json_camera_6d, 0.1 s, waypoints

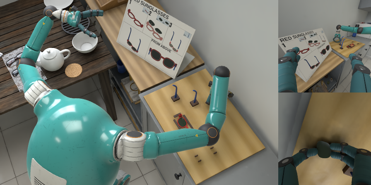R 383 38 1725, 4 53 85, -57 71 -41, 28, tips 0 -25 130, 12 20 130, -12 21 130. L -210 -343 1688, 97 23 6, -17 87 -47, 126, tips 0 75 145, 12 -74 147, -12 -74 147. Base. Camera 2322, -3 -52 -85
{"right": {"position": [0.383, 0.038, 1.725], "rotation": [0.822, 0.466, -0.326, -0.568, 0.712, -0.414], "gripper": 0.028, "thumb": [0.000, -0.025, 0.130], "index": [0.012, 0.020, 0.130], "middle": [-0.012, 0.021, 0.130]}, "left": {"position": [-0.210, -0.343, 1.688], "rotation": [0.158, -0.446, -0.881, -0.173, 0.866, -0.469], "gripper": 0.126, "thumb": [0.000, 0.075, 0.145], "index": [0.012, -0.074, 0.147], "middle": [-0.012, -0.074, 0.147]}, "base": [0.000, 0.000, 0.000]}

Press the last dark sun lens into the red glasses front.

{"right": {"position": [0.375, 0.035, 1.703], "rotation": [0.777, 0.519, -0.357, -0.629, 0.674, -0.388], "gripper": 0.014, "thumb": [0.000, -0.023, 0.129], "index": [0.012, 0.018, 0.129], "middle": [-0.012, 0.019, 0.130]}, "left": {"position": [-0.210, -0.342, 1.688], "rotation": [0.158, -0.445, -0.881, -0.173, 0.866, -0.469], "gripper": 0.126, "thumb": [0.000, 0.075, 0.145], "index": [0.012, -0.074, 0.147], "middle": [-0.012, -0.074, 0.147]}, "base": [0.000, 0.000, 0.001]}
